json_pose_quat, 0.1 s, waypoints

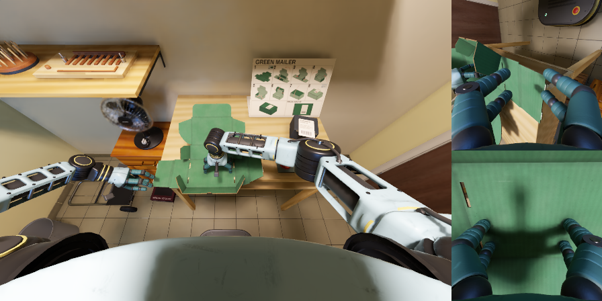R 427 37 875, 0 0 -100, -1 100 0, 100, tips 19 -58 131, 19 58 131, -19 58 131, -19 -57 131. L 340 332 911, 1 -72 -70, -1 70 -72, 44, tips 19 30 131, 19 -30 131, -19 -30 131, -19 30 132. Base. Head 0 58. Camera 119 2 1523, 53 0 -85, 0 -100 0
{"right": {"position": [0.427, 0.037, 0.875], "rotation": [0.001, -0.007, 1.000, 0.002], "gripper": 0.100, "thumb": [0.019, -0.058, 0.131], "index": [0.019, 0.058, 0.131], "middle": [-0.019, 0.058, 0.131], "ring": [-0.019, -0.057, 0.131]}, "left": {"position": [0.340, 0.332, 0.911], "rotation": [0.005, -0.007, 0.921, -0.390], "gripper": 0.044, "thumb": [0.019, 0.030, 0.131], "index": [0.019, -0.030, 0.131], "middle": [-0.019, -0.030, 0.131], "ring": [-0.019, 0.030, 0.132]}, "base": [0.000, 0.000, 0.000], "head": [0.001, 1.011]}

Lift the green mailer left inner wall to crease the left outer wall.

{"right": {"position": [0.426, 0.037, 0.866], "rotation": [0.001, -0.008, 1.000, -0.001], "gripper": 0.098, "thumb": [0.019, -0.056, 0.132], "index": [0.019, 0.058, 0.132], "middle": [-0.019, 0.057, 0.131], "ring": [-0.019, -0.056, 0.132]}, "left": {"position": [0.336, 0.331, 0.874], "rotation": [0.003, -0.007, 0.917, -0.399], "gripper": 0.045, "thumb": [0.019, 0.031, 0.131], "index": [0.019, -0.031, 0.131], "middle": [-0.019, -0.031, 0.131]}, "base": [-0.001, 0.000, 0.000], "head": [0.001, 1.008]}
